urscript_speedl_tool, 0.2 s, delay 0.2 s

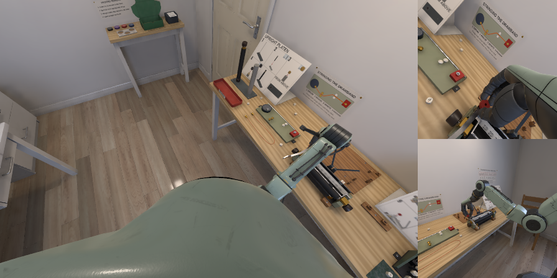R 512 684 399, 1 100 -1, 74 0 67, 15, tips 19 39 148, 31 73 150, 7 72 149, -14 51 67. Base. Camera 801, 0 84 54, 100 0 0

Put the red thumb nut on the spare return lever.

speedl(in_tool([0.000, 0.000, 0.000, 0.00, 0.00, 0.00]), a=5)
rq_move(217)
set_thumb([0.000, 0.000, 0.000])
set_index([0.000, 0.005, 0.000])
set_middle([0.000, 0.005, 0.001])
set_ring([0.000, 0.000, 0.000])
set_base([0.000, 0.000, 0.00])
